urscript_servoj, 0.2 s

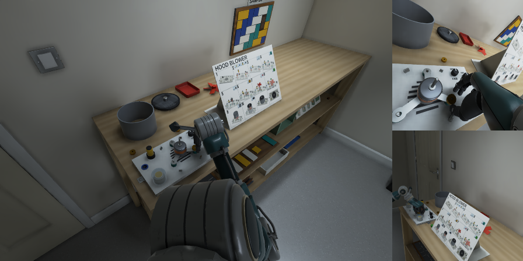R joints -24 12 77 122 19 -88 25, 116 -597 928, 9 2 -100, 11 -99 -1, 29, tips 14 25 125, 24 69 126, 6 69 125, -10 40 66, -21 39 59. Torso joints 761. Base. Head -83 43. Camera 58 -88 1488, 9 -73 -68, -99 -12 0
servoj([-0.4147, 0.2173, 1.3411, 2.1231, 0.3389, -1.5428, 0.4402])
rq_move(178)
set_thumb([0.014, 0.025, 0.125])
set_index([0.024, 0.069, 0.126])
set_middle([0.006, 0.069, 0.125])
set_ring([-0.010, 0.040, 0.066])
set_little([-0.021, 0.039, 0.059])
set_torso([0.761])
set_base([0.000, 0.000, 0.0000])
set_head([-1.4487, 0.7470])

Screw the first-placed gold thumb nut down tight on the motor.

servoj([-0.4070, 0.2130, 1.3261, 2.1410, 0.3260, -1.5571, 0.4527])
rq_move(175)
set_thumb([0.015, 0.024, 0.125])
set_index([0.023, 0.069, 0.126])
set_base([0.000, 0.000, 0.0003])
set_head([-1.4475, 0.7469])
